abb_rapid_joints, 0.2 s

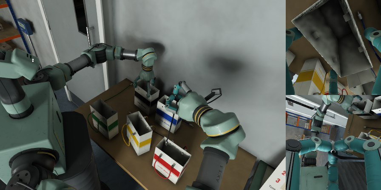R joints 108 47 -86 87 -44 71 -70, 516 -86 1373, -1 94 -34, -8 -34 -94, 6, tips 0 -12 133, 10 4 133, -9 4 133. L joints 88 42 -84 74 -131 115 17, 588 320 1046, -1 0 -100, 92 40 -1, 118, tips 0 67 147, 58 -33 146, -58 -34 147. Torso joints 453. Base. Camera 224 -480 1801, 29 67 -68, 94 -35 6
T_ROB_R: MoveAbsJ [108.1,47.1,-85.8,87.1,-44.1,70.8,-69.5], vmax, fine, tool0;
T_ROB_R: g_MoveTo 6.2;
T_ROB_R: Set_thumb [0.0,-12.1,132.6];
T_ROB_R: Set_index [10.1,4.4,132.9];
T_ROB_R: Set_middle [-9.2,4.4,132.8];
T_ROB_L: MoveAbsJ [87.6,42.1,-84.1,73.7,-130.7,114.8,16.7], vmax, fine, tool0;
T_ROB_L: g_MoveTo 117.8;
T_ROB_L: Set_thumb [0.0,66.5,146.5];
T_ROB_L: Set_index [57.8,-33.3,146.5];
T_ROB_L: Set_middle [-58.2,-33.9,146.7];
Set_torso [453.4];
Set_base [0.0,0.0,0.0];

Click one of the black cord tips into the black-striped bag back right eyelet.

T_ROB_R: g_MoveTo 9.0;
T_ROB_R: Set_thumb [0.0,4.9,119.2];
T_ROB_R: Set_index [-13.9,-8.2,110.0];
T_ROB_R: Set_middle [14.6,-8.4,110.0];
T_ROB_L: MoveAbsJ [82.9,42.1,-83.1,73.5,-131.1,110.3,18.8], vmax, fine, tool0;
T_ROB_L: g_MoveTo 108.5;
T_ROB_L: Set_thumb [0.0,62.1,146.5];
T_ROB_L: Set_index [52.8,-30.3,146.5];
T_ROB_L: Set_middle [-54.2,-30.9,146.7];
Set_base [0.1,-0.2,0.0];
